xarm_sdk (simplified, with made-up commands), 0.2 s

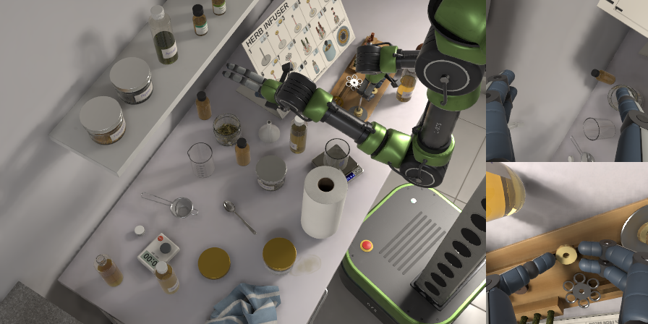R 401 -73 21, 0 0 -100, -4 100 0, 26, tips 0 -22 129, 12 21 131, -12 21 130. L 550 335 305, 92 14 -36, -27 -43 -86, 126, tips 0 75 145, 12 -74 147, -12 -74 147. Base. Camera -200 951 1588, 39 -30 -87, -68 -74 -5
right.set_servo_cartesian([401.5, -73.4, 20.5, -179.9, 0.1, -177.6])
right.set_gripper_position(176)
right.move_thumb(0.0, -22.1, 129.1)
right.move_index(11.5, 21.2, 130.6)
right.move_middle(-11.5, 21.1, 130.4)
left.set_servo_cartesian([549.6, 334.7, 304.8, -112.5, -21.3, -72.8])
left.set_gripper_position(850)
left.move_thumb(0.0, 75.2, 145.4)
left.move_index(11.5, -74.1, 146.5)
left.move_middle(-11.5, -74.1, 146.5)
base.move(0.0, 0.0, 0.0)

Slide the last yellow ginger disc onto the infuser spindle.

right.set_servo_cartesian([401.3, -73.7, 19.8, -179.9, 0.1, -177.6])
right.set_gripper_position(117)
right.move_thumb(0.0, -18.1, 129.0)
right.move_index(11.5, 16.2, 130.6)
right.move_middle(-11.5, 16.1, 130.4)
left.set_servo_cartesian([549.7, 334.5, 304.8, -112.5, -21.3, -72.8])
base.move(0.0, -0.1, 0.0)
